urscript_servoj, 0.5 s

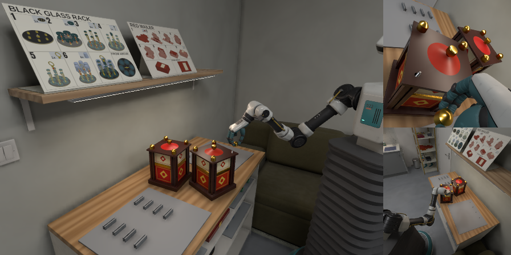R joints 30 19 101 17 -93 6, 550 -340 242, 1 -1 -100, 100 -7 1, 20, tips 15 29 124, 24 64 125, 6 64 125, -10 41 60, -21 41 54. Torso joints 443. Base. Camera 1091 669 724, -25 -91 -33, -96 27 0
servoj([0.5217, 0.3401, 1.7631, 0.2906, -1.6217, 0.1085])
rq_move(202)
set_thumb([0.015, 0.029, 0.124])
set_index([0.024, 0.064, 0.125])
set_middle([0.006, 0.064, 0.125])
set_ring([-0.010, 0.041, 0.060])
set_little([-0.021, 0.041, 0.054])
set_torso([0.443])
set_base([0.000, 0.000, 0.0000])

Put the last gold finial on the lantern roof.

servoj([0.7018, 0.1802, 1.5801, 0.3099, -1.6328, -0.1815])
rq_move(240)
set_thumb([0.015, 0.032, 0.123])
set_index([0.024, 0.063, 0.125])
set_middle([0.006, 0.062, 0.124])
set_ring([-0.010, 0.041, 0.059])
set_base([0.000, 0.000, -0.0001])
